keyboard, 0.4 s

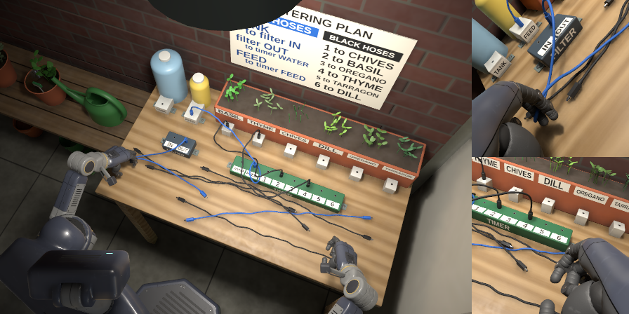R 259 1370 297, -39 91 16, 37 0 93, 11, tips 17 28 106, 18 66 108, 6 43 74, -10 40 66, -21 39 60. L -432 1474 646, -1 100 0, -67 0 -74, 46, tips 15 -16 124, 23 -77 126, 6 -78 125, -10 -40 66, -21 -39 59. Base. Camera 2372, -1 91 42, 100 2 0

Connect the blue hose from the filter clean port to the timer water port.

R> x1 L> d6 r42 s1
